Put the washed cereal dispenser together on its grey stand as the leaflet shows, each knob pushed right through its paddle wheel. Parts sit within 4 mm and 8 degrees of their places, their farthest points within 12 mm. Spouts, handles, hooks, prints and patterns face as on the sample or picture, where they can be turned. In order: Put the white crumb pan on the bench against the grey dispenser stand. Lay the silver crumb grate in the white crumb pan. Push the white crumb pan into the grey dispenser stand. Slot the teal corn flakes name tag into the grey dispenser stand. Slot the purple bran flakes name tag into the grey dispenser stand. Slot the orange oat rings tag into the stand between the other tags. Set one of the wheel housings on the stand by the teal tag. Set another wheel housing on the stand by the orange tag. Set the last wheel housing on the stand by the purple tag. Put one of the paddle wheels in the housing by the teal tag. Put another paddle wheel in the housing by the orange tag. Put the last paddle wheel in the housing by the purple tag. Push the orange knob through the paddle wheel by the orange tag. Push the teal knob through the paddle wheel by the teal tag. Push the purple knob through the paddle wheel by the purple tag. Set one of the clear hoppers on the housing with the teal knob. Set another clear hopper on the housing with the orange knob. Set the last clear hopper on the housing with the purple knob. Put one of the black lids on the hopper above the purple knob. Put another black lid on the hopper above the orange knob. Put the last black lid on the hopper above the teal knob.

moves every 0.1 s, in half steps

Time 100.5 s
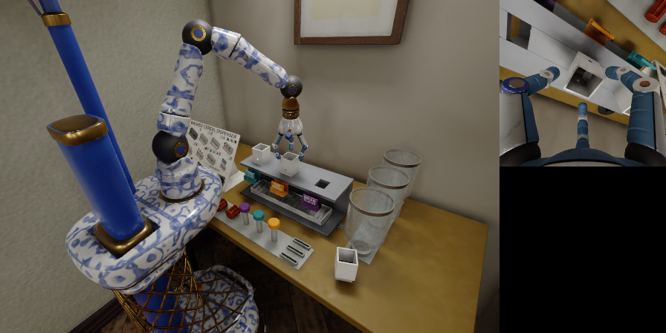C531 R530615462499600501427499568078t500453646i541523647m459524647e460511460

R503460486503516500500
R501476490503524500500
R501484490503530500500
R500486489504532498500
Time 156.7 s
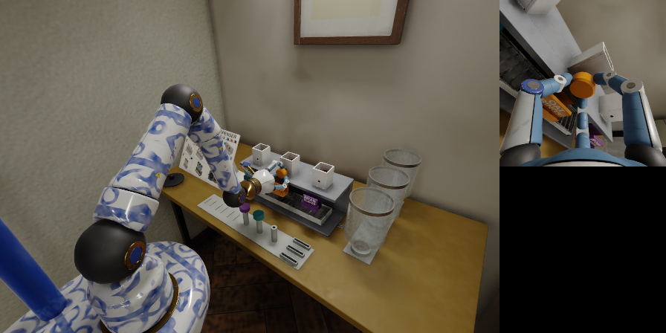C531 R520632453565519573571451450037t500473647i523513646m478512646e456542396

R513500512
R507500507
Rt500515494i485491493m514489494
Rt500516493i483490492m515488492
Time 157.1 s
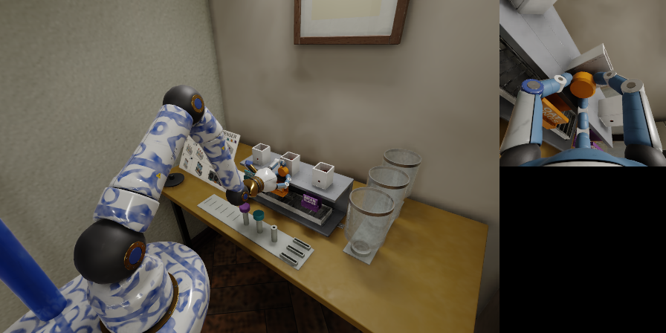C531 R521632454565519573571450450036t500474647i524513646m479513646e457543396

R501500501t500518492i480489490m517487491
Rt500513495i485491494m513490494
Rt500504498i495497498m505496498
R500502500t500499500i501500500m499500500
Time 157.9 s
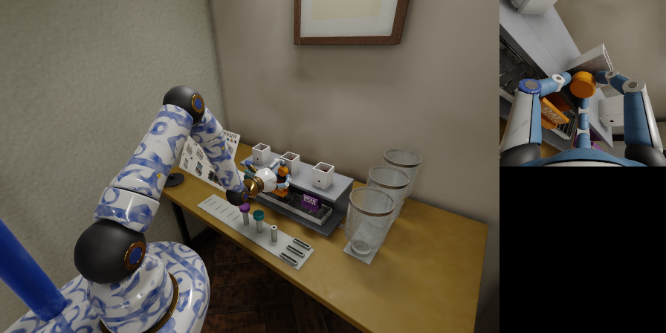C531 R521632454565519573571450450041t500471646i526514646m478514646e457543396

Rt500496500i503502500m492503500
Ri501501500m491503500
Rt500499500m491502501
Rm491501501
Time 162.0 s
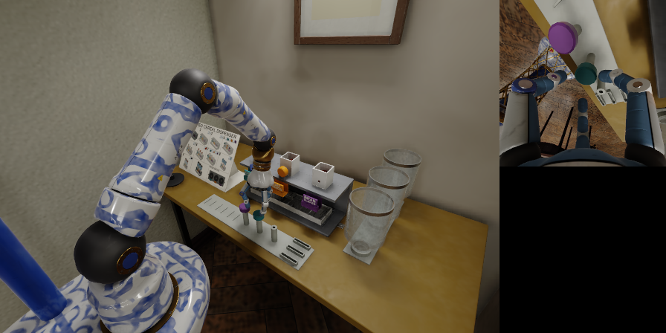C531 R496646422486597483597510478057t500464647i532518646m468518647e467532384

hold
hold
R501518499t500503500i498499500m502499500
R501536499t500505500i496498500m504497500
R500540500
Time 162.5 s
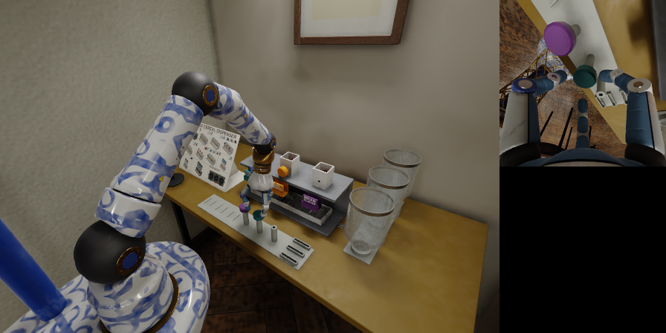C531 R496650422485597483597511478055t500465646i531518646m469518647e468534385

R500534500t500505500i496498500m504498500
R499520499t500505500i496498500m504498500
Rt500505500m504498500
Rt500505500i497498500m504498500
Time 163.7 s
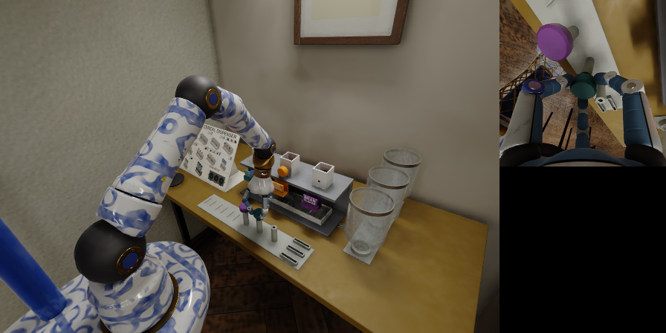C531 R496652422486597483597510478036t500476646i524514646m477513646e468536386

R501442499i481489491
R500434500
R499442501
R500454503
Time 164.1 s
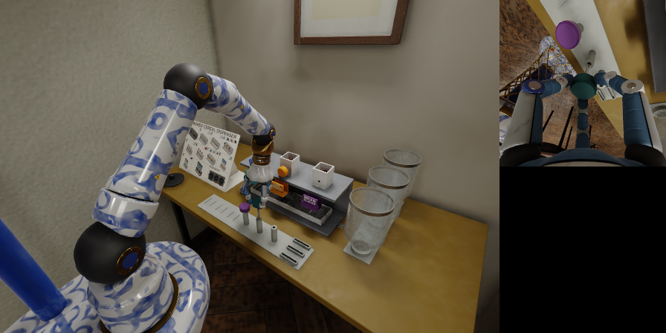C531 R496639422486598483597510478036t500476646i524514646m477513646e465529382

R497458509501500499500
R492460514506500497500
R488470519513500490500
R488478519521500481500
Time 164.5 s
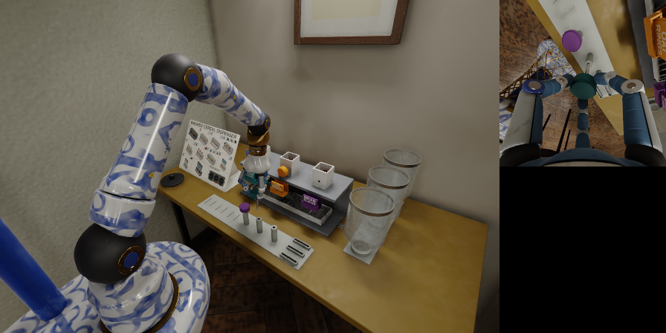C531 R495633425489599488597508478036t500476646i524514646m477513646e461524379

R486482520526500475500
R486484523529500475500
R485486527529500475500
R485488527528500474500
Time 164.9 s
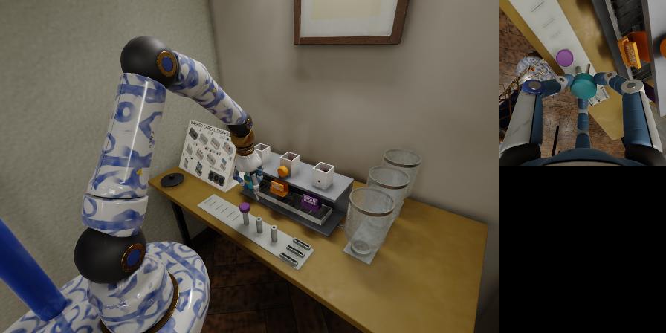C531 R492629432510599511597492478036t500476646i524514646m477513646e452516372

R482490527528500474500
R484492529529500473500
R484494529529500473500
R482494527529500475500
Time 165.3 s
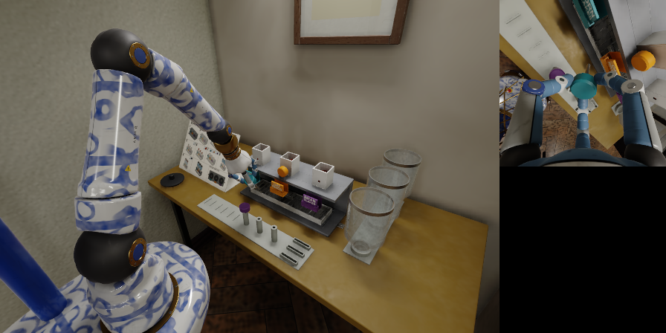C531 R489627439529590532594478475036t500476646i524514646m477513646e442512371

R484496529529500475500
R485498527528500474500
R485500530529500473500
R486500531529502473500
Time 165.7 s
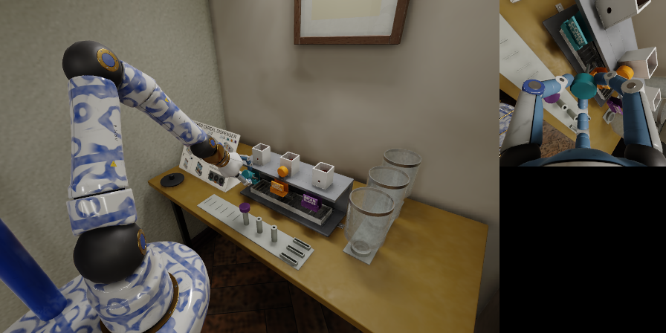C531 R486626446545574550589467469036t500476646i524514646m477513646e424515377

R486500531529502473500e386564546
R488504530529500473500
R489506531529500473500
R492510531528500471500
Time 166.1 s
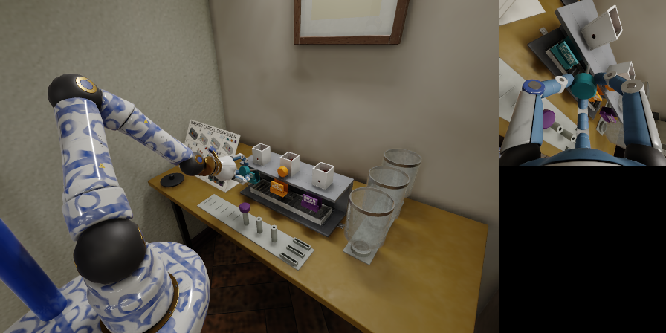C531 R484626452556555562583459462036t500476646i524514646m477513646e403530386

R492514531531500471500
R494516530529500473500
R495518531526502475500e440618525
R496520533522500480500e452608518
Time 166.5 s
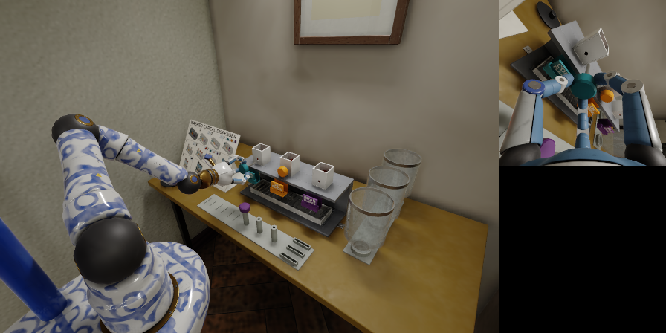C531 R482629461565526572573452452036t500476646i524514646m477513646e387553393

R498518531511500488500
R499516527
R500508517
R500502506
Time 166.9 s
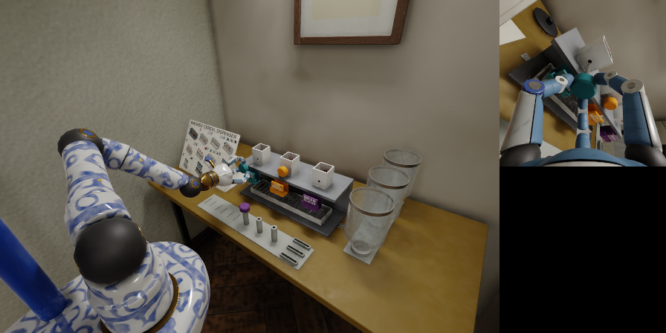C531 R482631466565522572572451450036t500476646i524514646m477513646e385563395

hold
hold
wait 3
R504500504
R509498511
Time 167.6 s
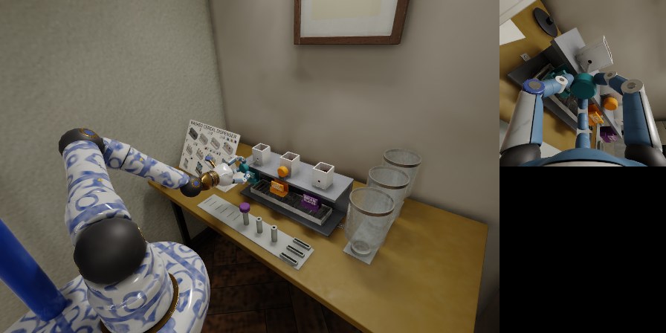C531 R482631466565522572572451450036t500476646i524514646m477513646e385563395

R510498513
R507500510
R507500510
R509500508
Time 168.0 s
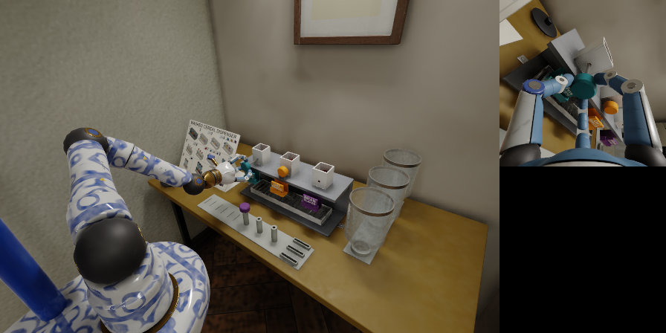C531 R484631469566522572572451450036t500476646i524514646m477513646e387564397

hold
R501498501
hold
hold
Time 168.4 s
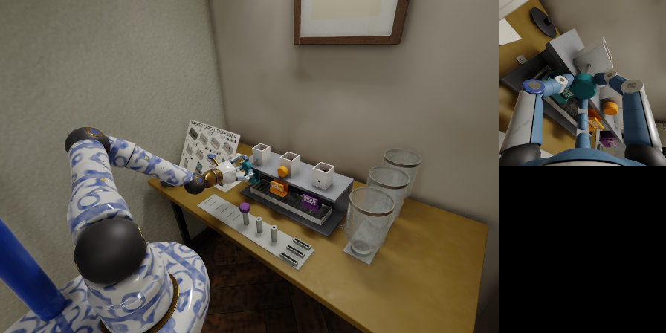C531 R485631469565522572572451450036t500476646i524514646m477513646e388564397

R509502511503500500500
R519502521
R526504528503500497500
R528502532e517530517
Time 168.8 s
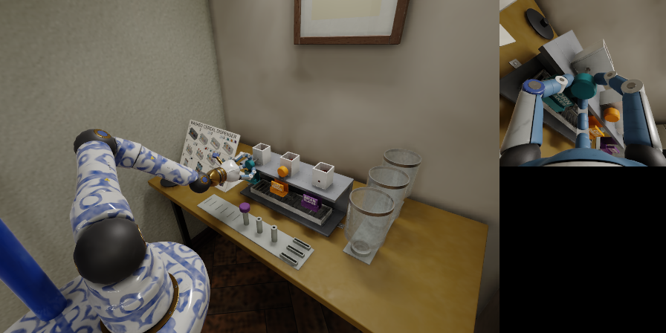C531 R489632474566520573571451449036t500476646i524514646m477513646e391566399

R526502531501502499500e513524512
R523502525501502499500e520518514
R517500519
R514500514
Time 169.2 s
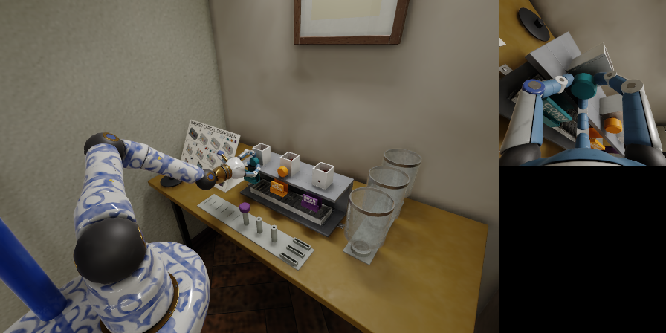C531 R493632479567519572570451448036t500476646i524514646m478513646e394570402

hold
R504500504i480489490m518490492
hold
hold
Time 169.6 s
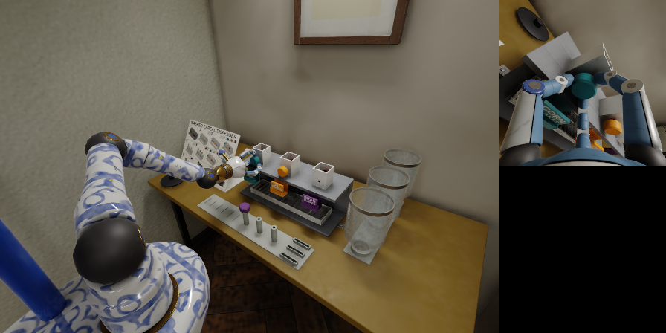C531 R494632479567519572570451448036t500476646i524513646m478514646e395570402

R500502500t500511495i484492493m513491494
Rt500504498i494497498m505497498
Rt500499500i501500500m499500500
Rt500499500i501500500m499500500
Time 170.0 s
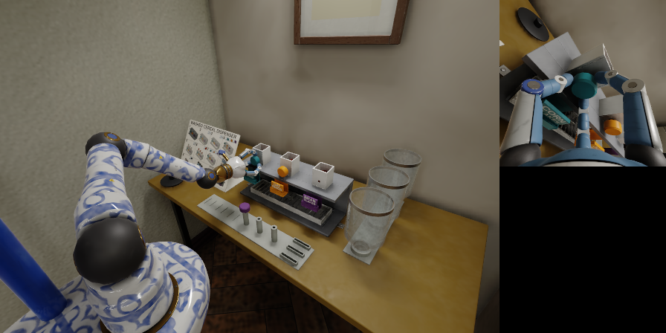C531 R494632479567519572570451448039t500474646i526514646m478515646e395570403

Rt500498500i501501500m498501500
Rt500498500i501501500m497501500
Rt500496500i502502500m495502500
Ri502502500m494501500
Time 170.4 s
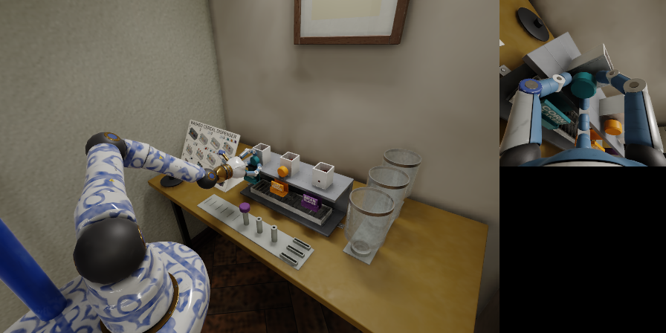C531 R494632479567519572570451448042t500472646i528515646m478516645e395570403

Rt500498500i501501500m493501501
Ri499500500m493501501
Rm493500501
R500502500m493500501
R496502493m492500501
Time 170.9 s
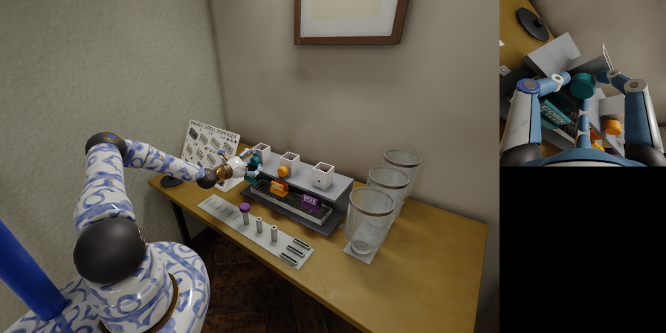C531 R494632479567519572570451448046t500470646i528516646m475517645e395570402

R488500486
R480496478m494499501
R477494469
R477490464494500506500
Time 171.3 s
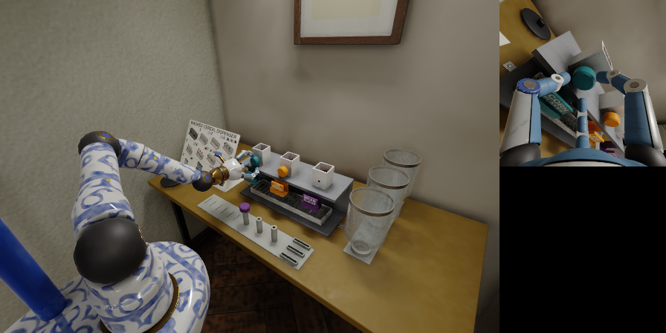C531 R490631474567519572570451448049t500470646i528516646m468517646e392568400

R479490464488500513500t500498500m503499500e497436480
R485492466479500519500m504500500e512416479
R488496472474500525500t500498500i501501500
R492498473472500526500
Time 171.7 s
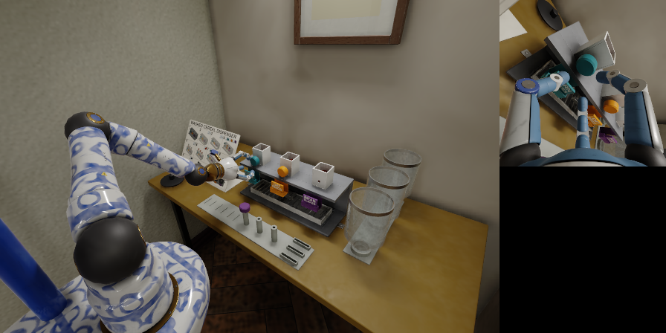C531 R486630467563537568576454455049t500468646i528516646m471517646e394551396

R495500473472500526500
R495504473472500526500
R498506473471500527500
R499506475471500527500
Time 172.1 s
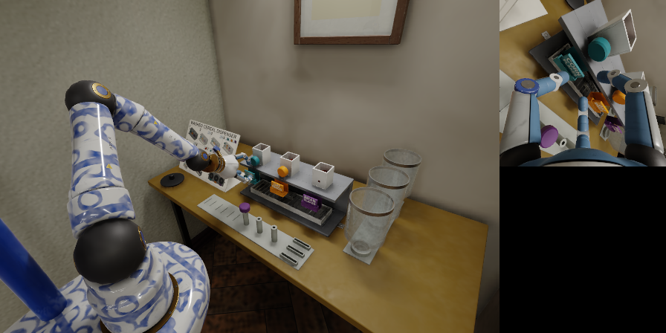C531 R485632461553562558585461464050t500468646i529517646m472517646e408533391

R499508475472500526500
R499508475472498526500m499500500
R501508476471498527500
R502510474471500527500
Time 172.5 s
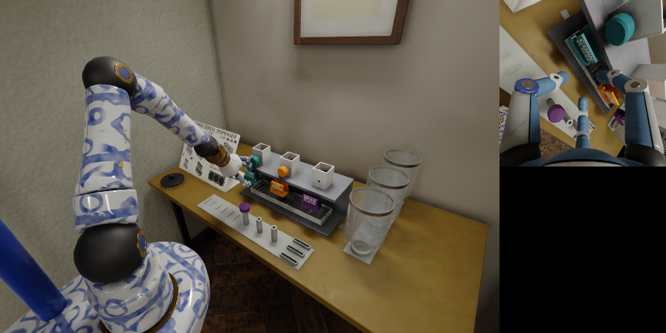C531 R484635454539581543591471471050t500468646i529517646m472517647e427522385

R501512476472500526500
R501512476472500526500
R502512477472500526500
R501512476471500527500
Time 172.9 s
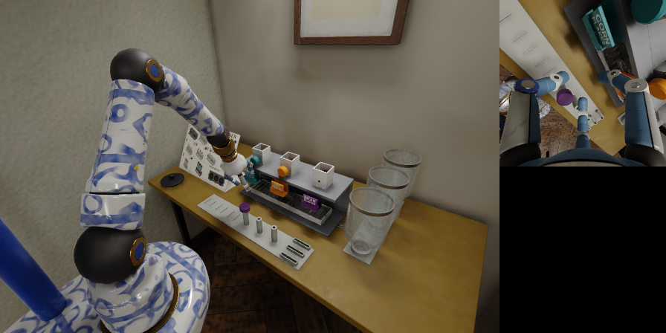C531 R484638448523594524595483476050t500468646i529517646m471517647e443521382

R501514476471500527500
R501514476472500526500
R501516476472500526500
R501516479472500526500
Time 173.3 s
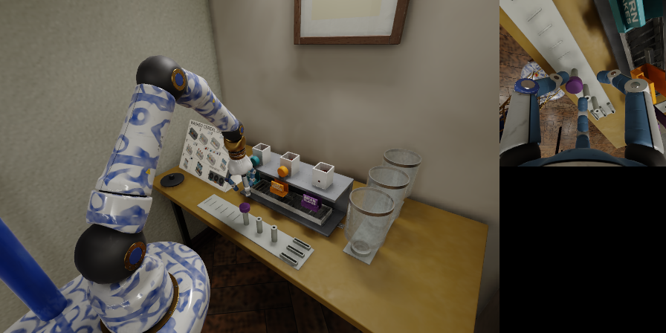C531 R484641442504600503597497478050t500468646i529517646m471517647e453526385

R501516479472500526500
R500516477475500523500
R500516477481500520500
R501516476489500512500
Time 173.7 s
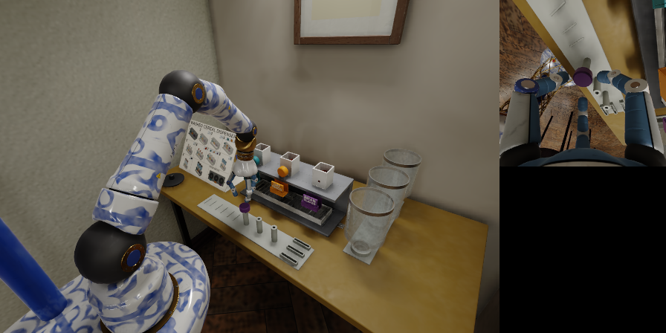C531 R483644437487598485597510477050t500468646i529517646m471517647e460534389

R498516476
R497510483
R500502494
hold
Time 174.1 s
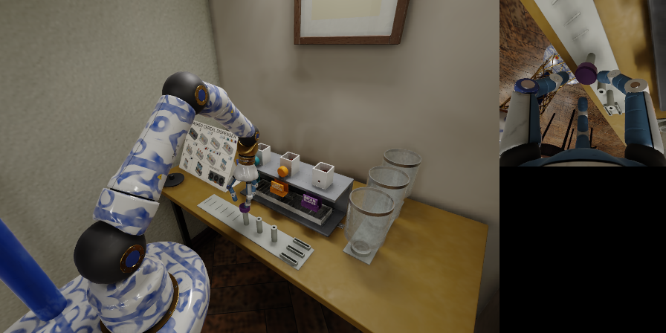C531 R483646434485598484597511477050t500468646i529517646m471517647e461534388

hold
Rt500496500i503502500m498501500
Rt500495500i504502500m496502500
hold
Rm498501500
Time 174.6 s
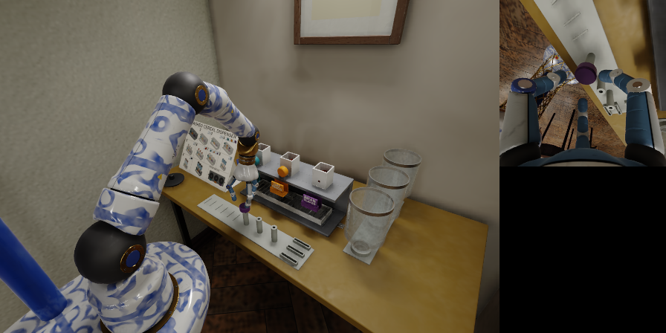C531 R483646434485598483597511477058t500463646i532518647m468518647e461534388

hold
hold
R500518500t500504500i496498500m504498500
R500536500
R500540500t500504500i496498500m504498500
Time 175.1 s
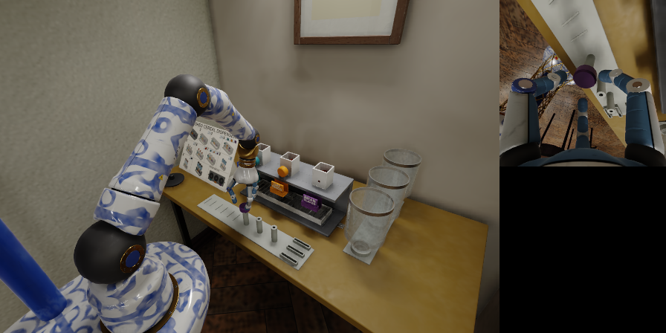C531 R483650434485598483597511477053t500466646i530517647m470517647e462536390

R500534500t500504500i496498500m504498500
R500520500t500504500i496498500m504497500
Rt500504500i496498500m504497500
Rt500504500i496498500m504497500
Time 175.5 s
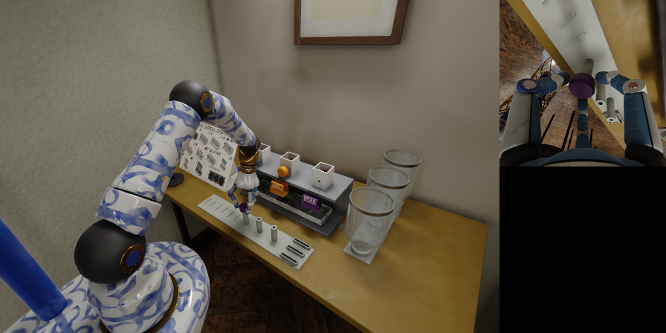C531 R483655434485598483597511477044t500470646i526515646m474515647e463539392

Rt500504500i496498500m504498500
Rt500504500i496497500m504498500
Rt500502499i496497498m505498498
Rt500508497i488493495m512493495
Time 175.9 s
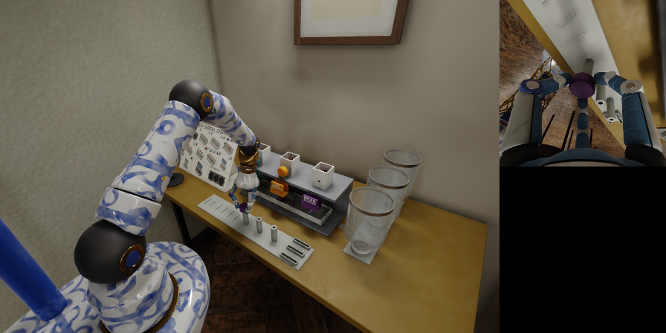C531 R483655434485598484597511477039t500472647i524514647m477513647e463539391

Rt500515494i481489490m519489490
R500496500t500516494i480489490m520489490
R500480500
R500460500t500515494m518489491
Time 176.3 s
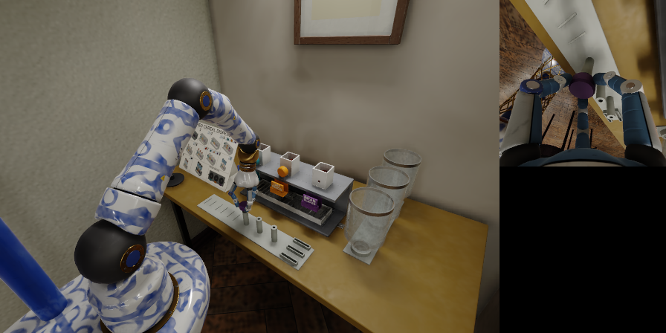C531 R483653434485598484597511477036t500473646i523513646m478513646e462538391

R499442499
R500432500
R501440499
R504454498
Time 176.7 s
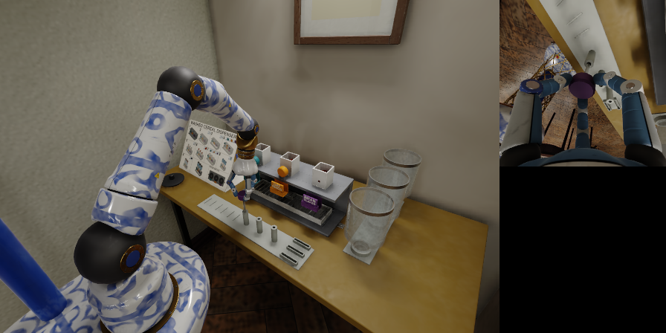C531 R483640434486598484597511477036t500474646i523513646m478512646e460531386

R511460494500500500500
R520462491503500497500
R521470487511500488500
R522478485521500481500
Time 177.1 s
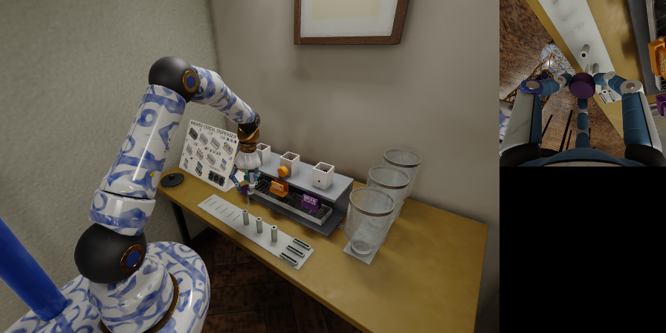C531 R487632432491599490597506478036t500474646i523513646m478512646e458525382

R528482482525500477500
R534484480528500474500
R536488479528500474500
R535490478528500474500
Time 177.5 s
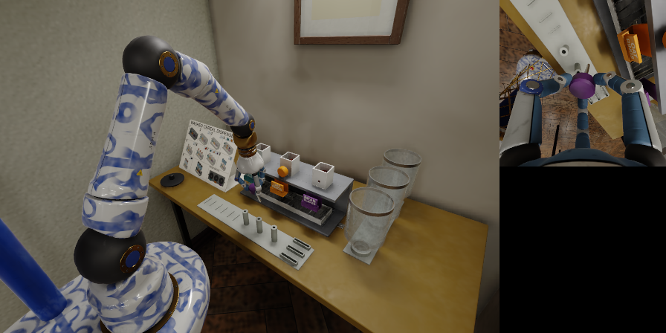C531 R495629428510599511597492478036t500474646i523513646m478512646e454516371

R536492479529500473500
R536492479531498474500
R538492478529498475500
R538494478528500474500
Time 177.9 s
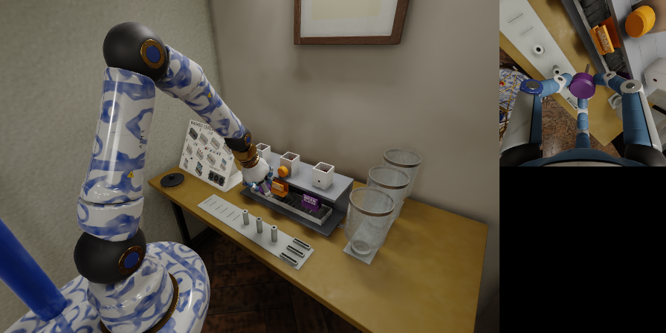C531 R504628424528590532595479475036t500474646i523513646m478512646e452510363

R538498481529500473500
R539498479529500473500
R539498479528500474500e517504497
R539498482529500475500e523510508
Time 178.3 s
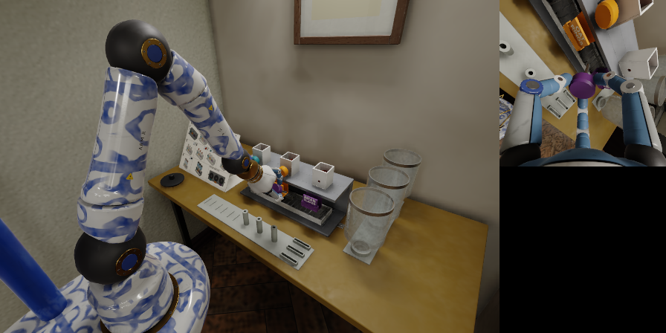C531 R513627420545574550589466470036t500474646i523513646m478512646e454510360

R538500484531500474500e533518518
R541502484529500473500
R544504486529500473500
R544506489531500474500
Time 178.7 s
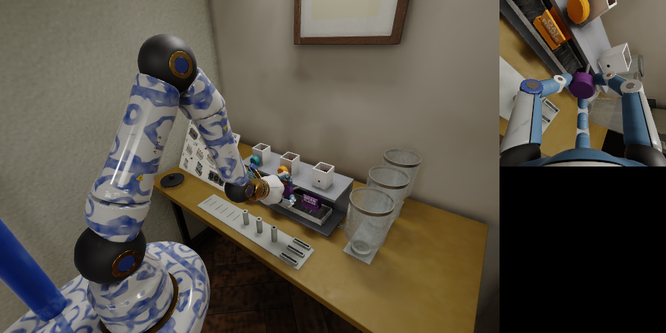C531 R522627417557552564582457461036t500474646i523513646m478512646e463515365

R541512492531500474500
R541514495529500473500
R541516498526500475500
R540516499522500480500
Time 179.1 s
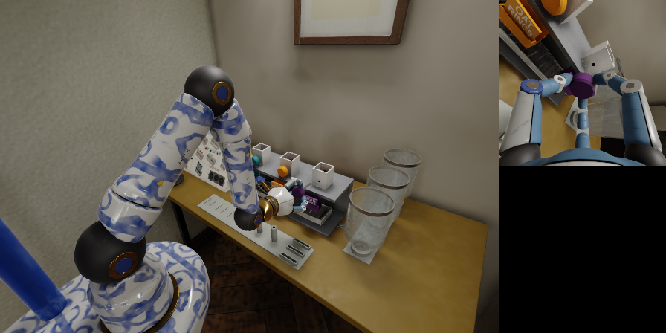C531 R530629416564530571575452454036t500473646i523513646m478512646e477530373

R535516498514500488500
R530512501
R517506500
hold
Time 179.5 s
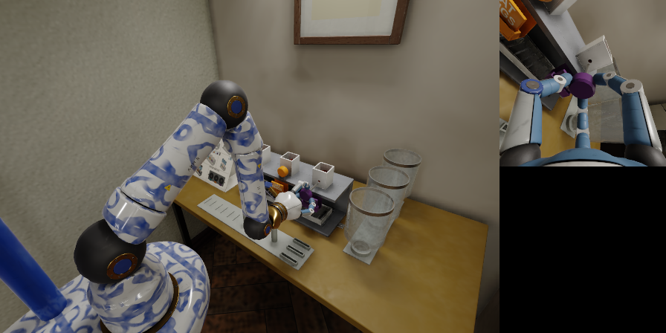C531 R536632416565522573572451451036t500473646i523513646m478512646e483537375

R500500500
hold
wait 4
R504496507
R509494514
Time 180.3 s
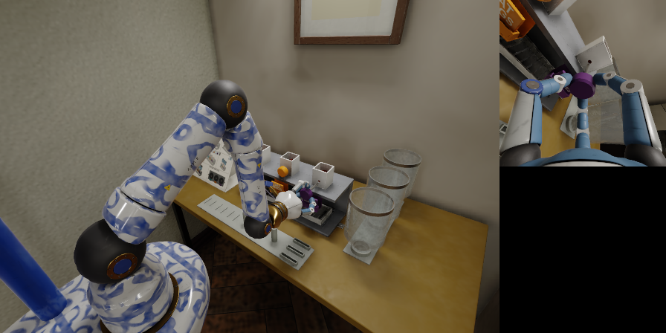C531 R537632417565522573572451451036t500473646i523513646m478512646e483537375

R509496514
R507498510t500515493i482488490m517488491
R507500510
R507500510
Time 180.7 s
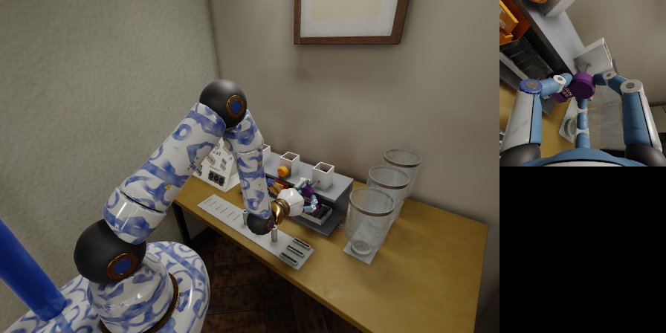C531 R539631420565522573572451451036t500473646i523513646m478512646e483537375

R506500506
hold
hold
hold
R509500511
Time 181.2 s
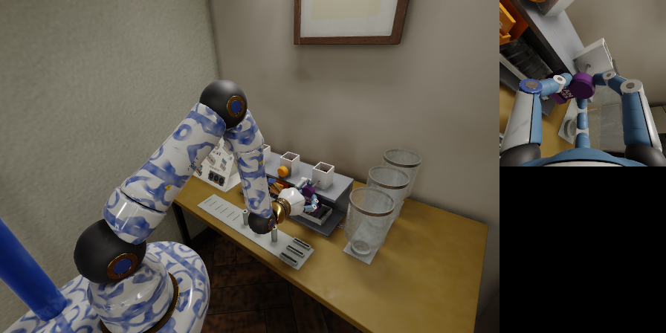C531 R539631420565522573572451451036t500473646i523513646m478512646e483537375

R519500521501500499500
R526502528503500497500
R529504531i483488492m518490492
R526502528501498499500
